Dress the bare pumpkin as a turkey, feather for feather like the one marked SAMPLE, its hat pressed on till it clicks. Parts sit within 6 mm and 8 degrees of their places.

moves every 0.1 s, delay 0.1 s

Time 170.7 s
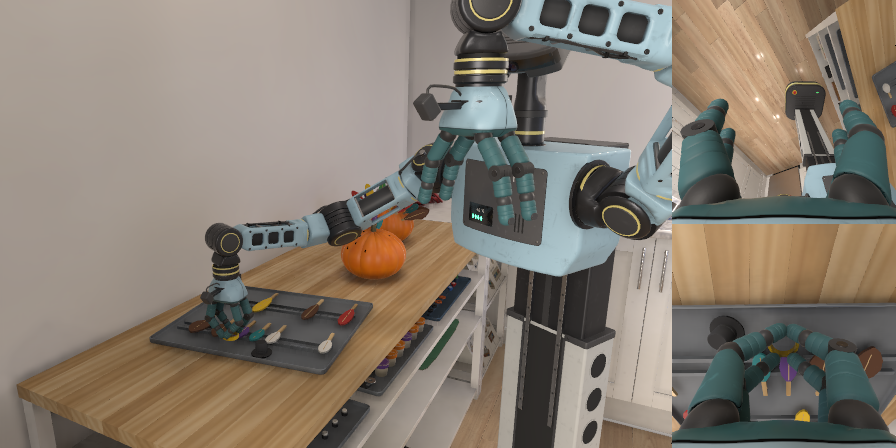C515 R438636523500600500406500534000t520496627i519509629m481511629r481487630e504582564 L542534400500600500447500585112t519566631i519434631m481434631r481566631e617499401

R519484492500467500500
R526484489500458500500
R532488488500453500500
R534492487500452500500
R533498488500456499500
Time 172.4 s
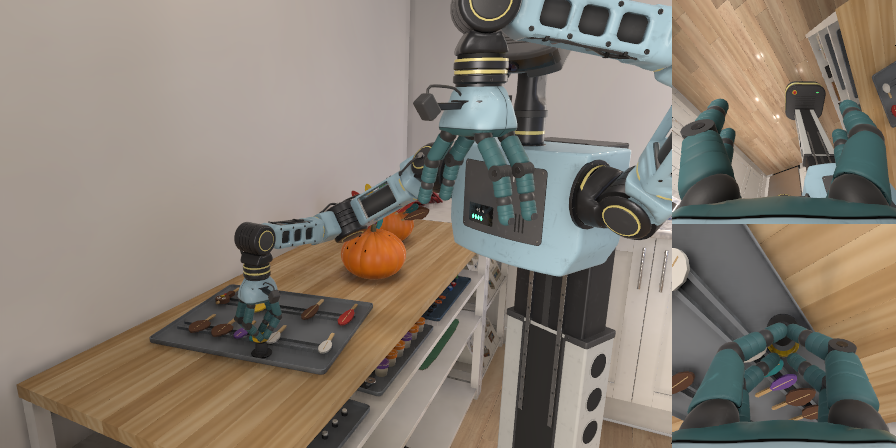C515 R457633515500600500418500442000t520496627i519509629m481511629r481487630e507584573 L542534400500600500447500585112t519566631i519434631m481434631r481566631e617499401

R502504502
R502507502
R501511501
R501514501
R501514500
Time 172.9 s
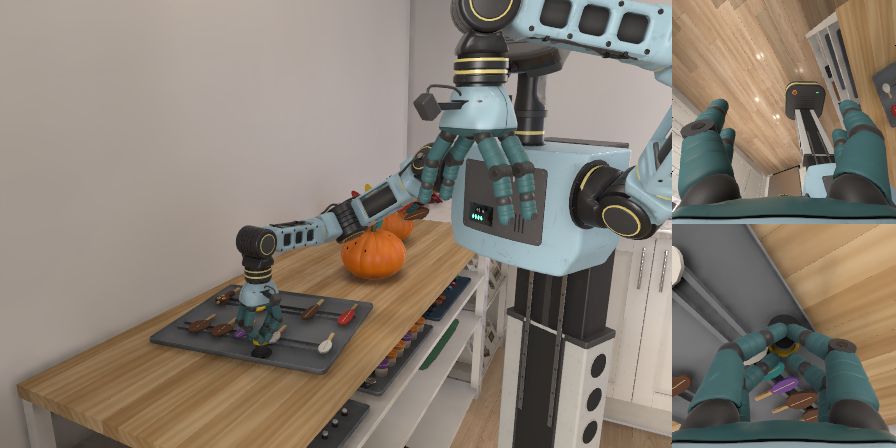C515 R457636516500600500418500442000t520496627i519509629m481511629r481487630e508584574 L542534400500600500447500585112t519566631i519434631m481434631r481566631e617499401

R501513500
R501511500
R501508501
R501506501
hold
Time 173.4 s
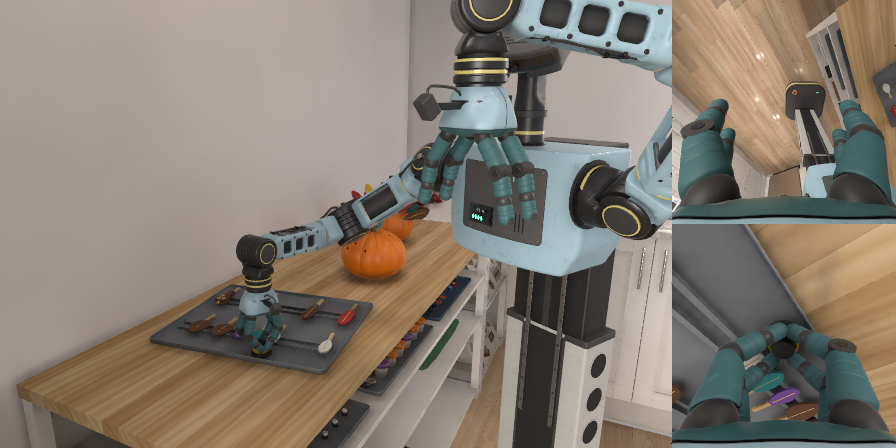C515 R457641516500600500418500442000t520496627i519509629m481511629r481487630e509585573 L542534400500600500447500585112t519566631i519434631m481434631r481566631e617499401

hold
R501500500
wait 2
Rt499508496i500479488m500478488r500524487
Rt499497500i500492495m500491495r500511494
Rt499485503i500509501m500507501r500495500
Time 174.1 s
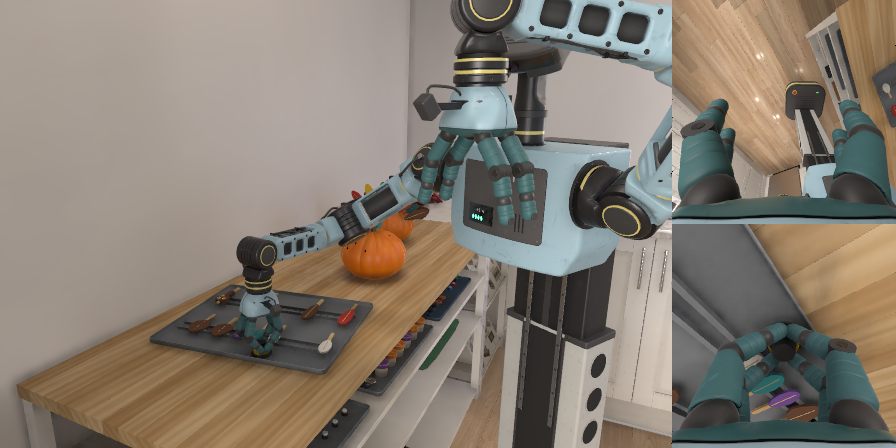C515 R457641516500600500418500442000t521496627i519509629m481511629r481487630e509586573 L542534400500600500447500585112t519566631i519434631m481434631r481566631e617499401

Rt499480504i500515502m500514502r500489501
Rt498481503i500518503m500516502r500487501
Rt499491501i500511501m500510501r500491501
Rt499498501i500504501m500504501
Rt500501500
